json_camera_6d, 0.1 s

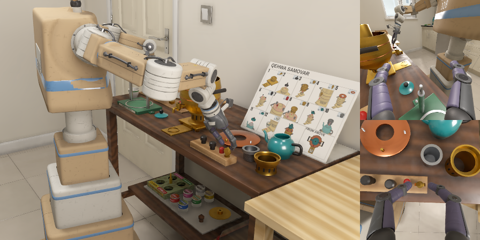R 157 81 1364, 38 73 56, 58 29 -76, 34, tips 0 -25 146, 0 25 147. L -145 -182 1806, 5 48 -88, -100 -1 -5, 126, tips 0 75 146, 0 -74 147. Base. Camera 1392, 1 -94 -34
{"right": {"position": [0.157, 0.081, 1.364], "rotation": [0.720, -0.617, 0.316, 0.580, 0.286, -0.763], "gripper": 0.034, "thumb": [0.000, -0.025, 0.146], "index": [0.000, 0.025, 0.147]}, "left": {"position": [-0.145, -0.182, 1.806], "rotation": [0.030, -0.879, -0.476, -0.999, -0.005, -0.054], "gripper": 0.126, "thumb": [0.000, 0.075, 0.146], "index": [0.000, -0.074, 0.147]}, "base": [0.000, 0.000, 0.000]}

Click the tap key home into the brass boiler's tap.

{"right": {"position": [0.159, 0.092, 1.369], "rotation": [0.719, -0.619, 0.315, 0.580, 0.285, -0.763], "gripper": 0.034, "thumb": [0.000, -0.026, 0.146], "index": [0.000, 0.025, 0.147]}, "left": {"position": [-0.145, -0.182, 1.806], "rotation": [0.029, -0.879, -0.476, -0.999, -0.004, -0.054], "gripper": 0.126, "thumb": [0.000, 0.075, 0.146], "index": [0.000, -0.074, 0.147]}, "base": [0.000, 0.000, 0.000]}
